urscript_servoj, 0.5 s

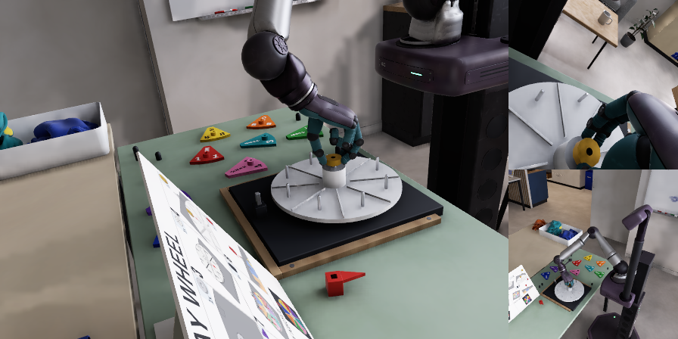R joints 15 63 53 90 -22 75 -124, 413 181 100, 1 0 -100, -97 24 -1, 23, tips 14 25 124, 24 64 125, 7 63 125, -9 41 57, -21 40 52. Torso joints 719. Base. Camera 758 813 448, -25 -86 -45, -93 34 -12
servoj([0.2591, 1.0957, 0.9325, 1.5759, -0.3846, 1.3072, -2.1653])
rq_move(193)
set_thumb([0.014, 0.025, 0.124])
set_index([0.024, 0.064, 0.125])
set_middle([0.007, 0.063, 0.125])
set_ring([-0.009, 0.041, 0.057])
set_little([-0.021, 0.040, 0.052])
set_torso([0.719])
set_base([0.000, 0.000, 0.0000])

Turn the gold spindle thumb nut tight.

servoj([0.5322, 0.8986, 0.8881, 1.9804, -0.0056, 0.4645, -1.5330])
rq_move(233)
set_thumb([0.017, 0.045, 0.119])
set_index([0.022, 0.053, 0.122])
set_middle([0.006, 0.053, 0.121])
set_ring([-0.010, 0.042, 0.056])
set_little([-0.022, 0.042, 0.051])
set_base([0.000, 0.000, -0.0002])
